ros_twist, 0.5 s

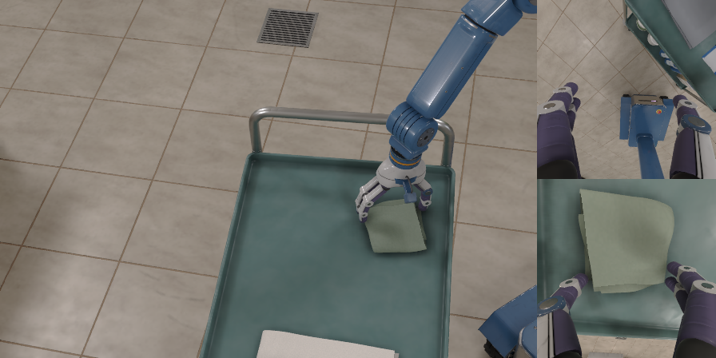R 572 -303 833, 11 -4 -99, 92 -36 12, 110, tips 0 -63 145, 12 63 147, -12 63 147. L 658 225 826, 0 0 -100, 0 -100 0, 126, tips 0 75 145, 12 -74 147, -12 -74 147. Camera 1274 558 2261, -29 -57 -77, -85 52 -7

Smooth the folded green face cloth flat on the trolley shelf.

right_twist: {linear: {x: -0.008, y: 0.003, z: -0.001}, angular: {x: 0.00, y: 0.01, z: -0.01}}
right_gripper: {position: 0.098}
right_thumb: {thumb_x: 0.000, thumb_y: 0.009, thumb_z: 0.001}
right_index: {index_x: 0.000, index_y: -0.012, index_z: 0.000}
right_middle: {middle_x: 0.000, middle_y: -0.012, middle_z: 0.001}
left_twist: {linear: {x: 0.000, y: 0.000, z: 0.000}, angular: {x: 0.00, y: 0.00, z: 0.00}}
left_gripper: {position: 0.126}
left_thumb: {thumb_x: 0.000, thumb_y: 0.000, thumb_z: 0.000}
left_index: {index_x: 0.000, index_y: 0.000, index_z: 0.000}
left_middle: {middle_x: 0.000, middle_y: 0.000, middle_z: 0.000}
